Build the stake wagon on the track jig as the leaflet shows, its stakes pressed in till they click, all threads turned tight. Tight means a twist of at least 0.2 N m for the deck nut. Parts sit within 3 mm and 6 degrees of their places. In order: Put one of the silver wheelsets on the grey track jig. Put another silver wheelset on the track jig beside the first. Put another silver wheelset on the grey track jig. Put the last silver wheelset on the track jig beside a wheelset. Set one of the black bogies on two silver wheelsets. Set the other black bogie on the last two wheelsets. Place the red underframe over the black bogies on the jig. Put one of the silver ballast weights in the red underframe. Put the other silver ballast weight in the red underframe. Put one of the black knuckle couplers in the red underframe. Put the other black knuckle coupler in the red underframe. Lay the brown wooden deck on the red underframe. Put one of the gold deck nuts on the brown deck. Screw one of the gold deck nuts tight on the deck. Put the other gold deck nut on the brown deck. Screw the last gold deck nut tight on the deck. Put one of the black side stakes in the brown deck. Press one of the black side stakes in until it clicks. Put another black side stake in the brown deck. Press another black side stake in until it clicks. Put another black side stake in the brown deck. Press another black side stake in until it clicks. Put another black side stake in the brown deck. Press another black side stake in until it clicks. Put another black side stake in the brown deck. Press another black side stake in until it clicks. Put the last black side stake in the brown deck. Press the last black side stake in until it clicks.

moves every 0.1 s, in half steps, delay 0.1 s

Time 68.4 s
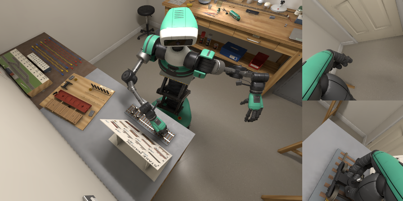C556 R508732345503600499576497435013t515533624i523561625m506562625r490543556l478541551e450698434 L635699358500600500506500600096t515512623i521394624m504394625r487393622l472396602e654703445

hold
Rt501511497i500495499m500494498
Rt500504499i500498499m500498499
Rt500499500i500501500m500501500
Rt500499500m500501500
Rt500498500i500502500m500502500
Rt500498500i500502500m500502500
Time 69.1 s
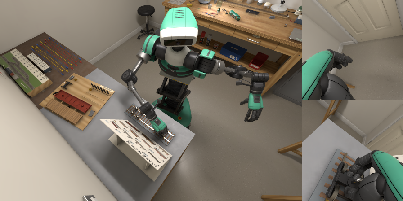C556 R508732345503600499575497434016t514531624i523562625m506563625r490543556l478541551e450698434 L635699358500600500506500600096t515512623i521394624m504394625r487393622l472396602e654703445

Rt500494500i500506500m500506500r500499501l500499501
Rm500504500r500498504l500499504
Rt501496500m500503500l500499503
Rr500498504l501499506
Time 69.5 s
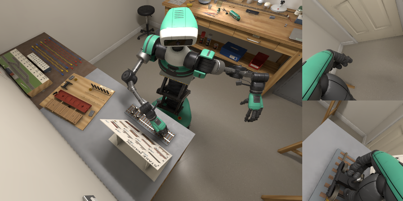C556 R508732345503600499575497434025t514527624i523567625m506567625r490542557l478541552e450698434 L635699358500600500506500600096t515512623i521394624m504394625r487393622l472396602e654703445

R500496500r500499505l501499504
R500482500l501499504
R499462502r500501503
R494436505500502500500r500500502
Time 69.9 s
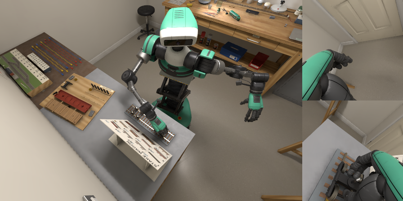C556 R508731345503600499575497434029t515525624i523569625m506569625r490540564l479539559e450698434 L635699358500600500506500600096t515512623i521394624m504394625r487393622l472396602e654703445

R481422513500508500500e478462504
R446436538500526500500
R411464564502544501500
R389488581502554501500
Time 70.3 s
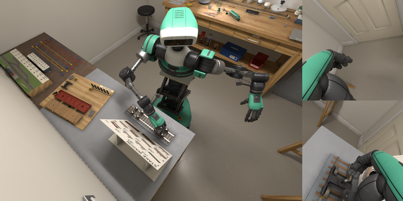C556 R506719347503600498573497431029t515525624i523569625m506569625r490540566l479539560e445692436 L635699358500600500506500600096t515512623i521394624m504394625r487393622l472396602e654703446

R385496583501556498500
R385500583503556500500e428496610
R387502582503556500500e439490611
R387500582502556501500e451486612
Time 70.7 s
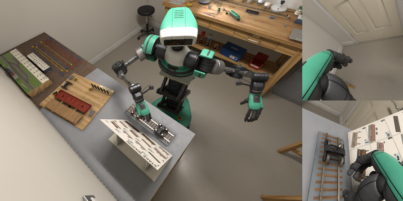C556 R481717364502600498539497408029t515525624i523569625m506569625r490540566l479539560e428693457 L635698358500600500506500600096t515512623i521394624m504394625r487393622l472396602e654703446

R385500583503556500500e462484613
R384500585503556500500e472478613
R385502583503558500500e481474611
R385502583503558502500e489468607
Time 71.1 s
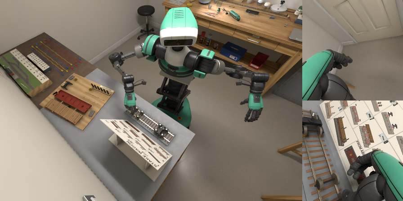C556 R459716380502600497501497400029t515525624i523569625m506569625r490540566l479539560e419690479 L635698358500600500506500600096t515512623i521394624m504394625r487393622l472396602e654703445

R385500583503556502500
R385500583503556500500
R385500583503556500500
R384500582503556500500
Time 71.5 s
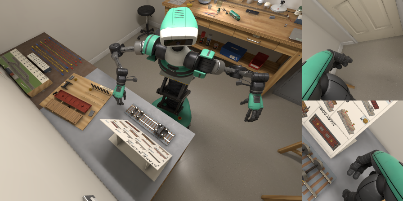C556 R439717394501600498467498406029t515525624i523569625m506569625r490540566l479539560e418683501 L635699358500600500506500600096t515512623i521394624m504394625r487393622l472396602e654703445

R387500582502556501500
R387500582502558501500
R387500582502556501500
R385500583501556498500
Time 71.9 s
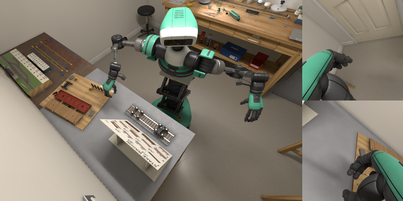C556 R413717413501600498430499429029t515525624i523569625m506569625r490540566l479539560e422675517 L635698358500600500506500600096t515512623i521394624m504394625r487393622l472396602e654703446

R387500582501556498500
R387498582502556501500
R387500582502556501500
R387498582502556501500
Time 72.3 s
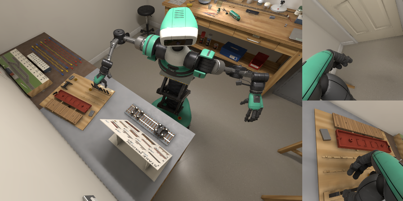C556 R390717429501600499408501461029t515525624i523569625m506569625r490540566l479539560e426670525 L635698358500600500506500600096t515512623i521394624m504394625r487393622l472396602e654703446

R387500582502556501500
R387500582502556501500
R387500582500556500500
R387498582500556500500
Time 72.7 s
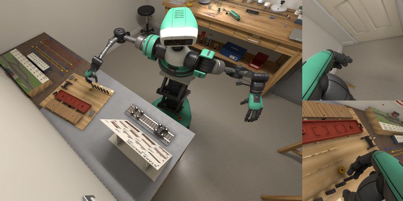C556 R368717445501600499400501499029t515525624i523569625m506569625r490540566l479539560e426669526 L635698358500600500506500600096t515512623i521394624m504394625r487393622l472396602e654703446

R387500582502558501500
R387500582502558501500
R389502578502554501500
R406508568502546501500e478530438
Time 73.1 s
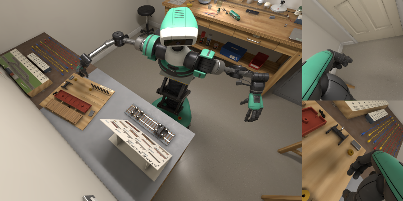C556 R345717462502600498407502537029t515525624i523569625m506569625r490540566l479539560e423674519 L635698358500600500506500600096t515512623i521394624m504394625r487393622l472396602e654703446

R428516550500536503500
R458514529500522503500
R479516512502512501500
R493508503
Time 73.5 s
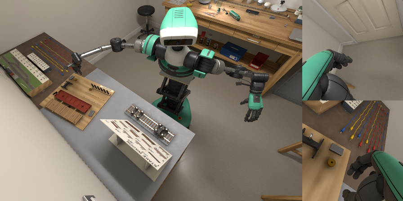C556 R330719473501600498420503560029t515525624i523569625m506569625r490540566l479539560e420679508 L634698358500600500506500600096t515512623i521394624m504394625r487393622l472396602e654703446

hold
hold
hold
hold
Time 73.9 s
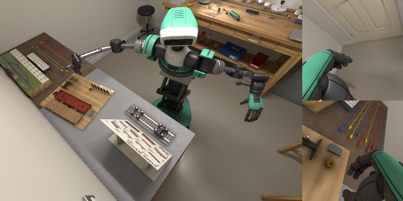C556 R329720473501600498421502562029t515525624i523569625m506569625r490540566l479539560e419679507 L635698358500600500506500600096t515512623i521394624m504394625r487393622l472396602e654703446

hold
R500500497
hold
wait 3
B500494503
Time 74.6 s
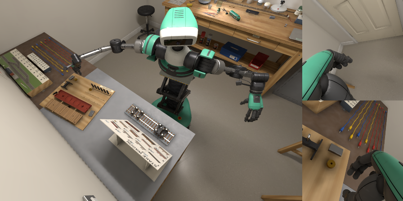C556 R329721473501600498421502561029t515525624i523569625m506569625r490540566l479539560e419679507 L635698358500600500506500600096t515512623i521394624m504394625r487393622l472396602e654703446

B499484509
B498472516
B498462521
B498454526
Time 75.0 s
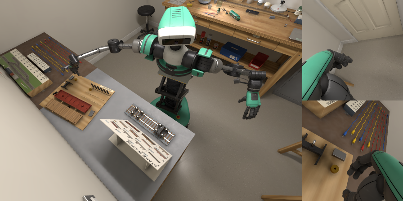C556 R323720470501600499419501559029t515525624i523569625m506569625r490540566l479539560e414679507 L632699364500600500503500600096t515512623i521394624m504394625r487393622l472396602e650703451

B498449529
B498447530
B498449529
B498454526
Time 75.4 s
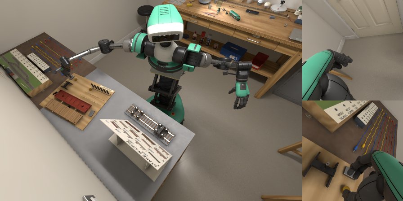C556 R306721463501600498415502553029t515525624i523569625m506569625r490540566l479539560e395679506 L623698382500600500495500600096t515512623i521394624m504394625r487393622l472396602e635703469

B498461522
B499470516
B499482510
hold
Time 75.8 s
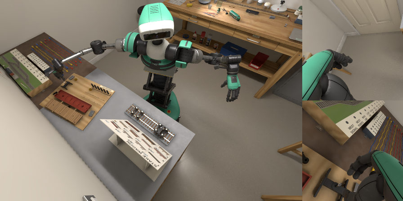C556 R295721457502600498412502548029t515525624i523569625m506569625r490540566l479539560e380679505 L616698393501600499490501600096t515512623i521394624m504394625r487393622l472396602e622703483

hold
hold
hold
R496502502
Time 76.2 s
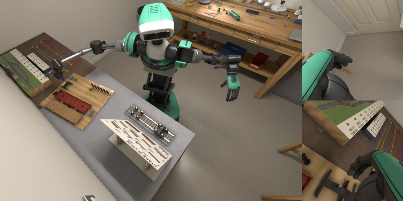C556 R295720456501600499412502547029t515525624i523569625m506569625r490540566l479539560e378679505 L616699394500600500489500599096t515512623i521394624m504394625r487393622l472396602e620703484

hold
hold
hold
hold
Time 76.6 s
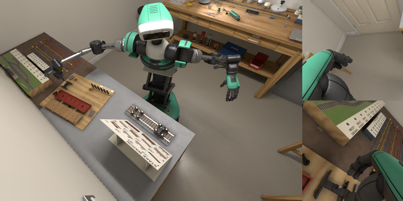C556 R294721457501600499412502547029t515525624i523569625m506569625r490540566l479539560e378679505 L615698394500600500490500599096t515512623i521394624m504394625r487393622l472396602e620703484

hold
R500512497
R501526496
R502546497
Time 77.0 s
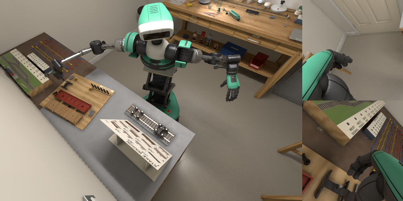C556 R294722456501600498412502548029t515525624i523569625m506569625r490540566l479539560e378679505 L615698394500600500490500599096t515512623i521394624m504394625r487393622l472396602e620703484

R502560497500498503500
R501564498
R500558500
R500540500
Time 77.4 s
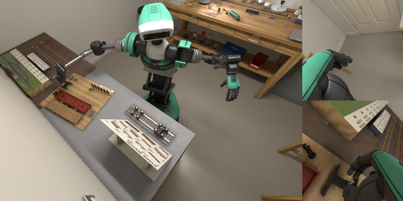C556 R295732456500600499412501547029t515525624i523569625m506569625r490540566l479539560e378682505 L615699394500600500490500599096t515512623i521394624m504394625r487393622l472396602e620703484

R500522500
R500508500
hold
hold
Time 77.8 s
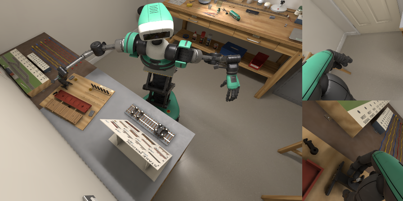C556 R295738456500600499412501547029t515525624i523569625m506569625r490540566l479539560e378683505 L615698394500600500490500599096t515512623i521394624m504394625r487393622l472396602e620703484

hold
Rt500505500i500496500m500496500
hold
Ri500496500m500496500
Rt500504500i500496500m500495500
Rt500504500i500496500
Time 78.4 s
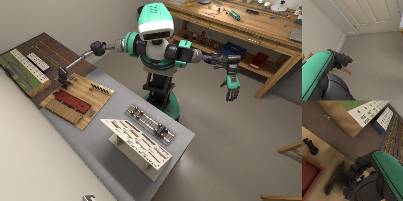C556 R295738456500600499412501547021t515529624i523565625m506565625r490540566l479539560e378683505 L615698394500600500490500599096t515512623i521394624m504394625r487393622l472396602e620703484

Rt500504500i500496500m500495500
Rt499500500i501500500m501500500
Rt500507498i500498499m500497499r500500499l500500499
Rt501513495i499495498m500495497r500500497l500500498
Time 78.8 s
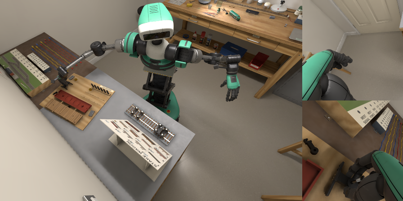C556 R295738456500600499412501547016t515531625i524562625m506562626r490540566l479539560e378683505 L615698394500600500490500599096t515512623i521394624m504394625r487393622l472396602e620703484

Rt502517494i498492497m499492496l501500497
R501492498r500500497l501501497
R504476498r500500497
R517458493500492500500r500500497l501501498
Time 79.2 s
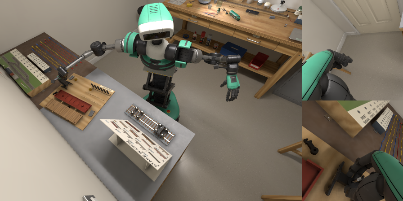C556 R295738456500600499412501547013t515533624i523561625m506561625r490540563l479539557e378683505 L615698394500600500490500599096t515512623i521394624m504394625r487393622l472396602e620703484

R541444483500478500500r500500497l500500498
R571444469501464498500
R593450458501452498500r500501497l500500498
R610462450501446498500
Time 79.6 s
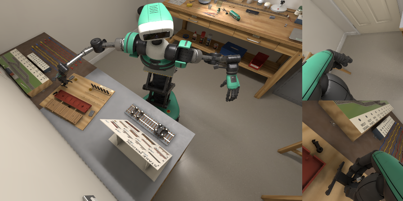C556 R302728452500600499406500535013t515533624i523561625m506561625r490540559l479540554e379678512 L615698394500600500490500599096t515512623i521394624m504394625r487393622l472396602e620703484

R618474446500442497500
R621484446500440497500r500501499l500501499
R619490445500438497500
R621496446500438497500
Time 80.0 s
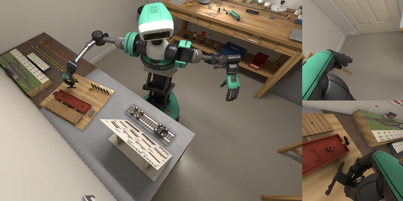C556 R324722442500600499400500497013t515533624i523561625m506561625r490541557l478540552e382670524 L615699394500600500490500599096t515512623i521394624m504394625r487393622l472396602e620703484

R621500446500438497500r500501499l500501499e510490524
R621502446500438497500
R621500443498438499500
R621500443500438500500
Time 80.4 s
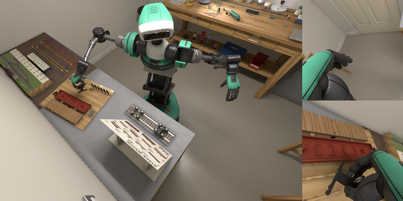C556 R348721432500600500410500457013t515533624i523561625m506561625r490542556l478542551e384667528 L615699394500600500490500599096t515512623i521394624m504394625r487393622l472396602e620703484

R621500443500438500500
R621500443500440497500
R619500445500440497500
R621500446500438497500
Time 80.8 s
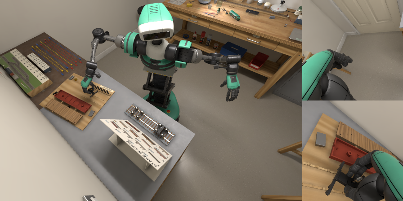C556 R372721421500600500435500424013t515533624i523561625m506561625r490542556l478542551e383668526 L615698394500600500490500599096t515512623i521394624m504394625r487393622l472396602e620703484

R621500446498438499500
R619500445498440499500
R619500445500440500500
R619500445501440498500e490546417
